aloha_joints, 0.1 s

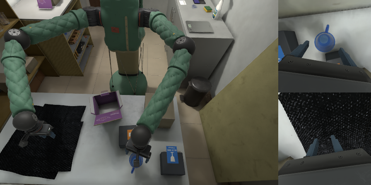R joints 103 37 -117 70 -74 74 -153, 980 -347 848, 3 0 -100, 3 -100 0, 42. L joints 104 20 -123 58 -66 62 11, 1073 172 872, 21 -8 -97, -34 -94 0, 100. Torso joints 542. Base. Camera 1210 182 1657, -57 -1 -82, -4 100 1
[1.821, 0.357, -2.142, 1.008, -1.151, 1.076, 0.196, 0.90, 1.800, 0.647, -2.043, 1.214, -1.296, 1.298, -2.675, 0.38, 0.542, 0.000, 0.000, 0.000]

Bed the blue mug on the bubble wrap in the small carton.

[1.822, 0.358, -2.142, 1.009, -1.151, 1.076, 0.196, 0.90, 1.738, 0.631, -2.035, 1.113, -1.287, 1.302, -2.754, 0.38, 0.542, 0.000, 0.000, 0.000]
